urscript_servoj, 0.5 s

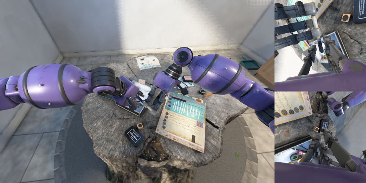R joints 74 64 -31 107 103 -91 18, 514 -104 695, -33 47 -82, -47 67 57, 11. L joints 100 62 -67 126 55 -60 127, 569 -47 698, 33 -47 -82, -47 67 -57, 30. Torso joints 204. Head -6 49. Camera 244 -8 1122, 66 -7 -75, -10 -99 0
servoj([1.2974, 1.1242, -0.5354, 1.8698, 1.8000, -1.5898, 0.3081]) # right
rq_move(234) # right
servoj([1.7377, 1.0879, -1.1753, 2.1934, 0.9662, -1.0432, 2.2109]) # left
rq_move(196) # left
set_torso([0.204])
set_head([-0.1004, 0.8506])

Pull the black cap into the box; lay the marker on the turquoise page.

rq_move(255) # right
servoj([1.7368, 1.0895, -1.1748, 2.1938, 0.9669, -1.0424, 2.2096]) # left
rq_move(252) # left
set_head([-0.1019, 0.8519])
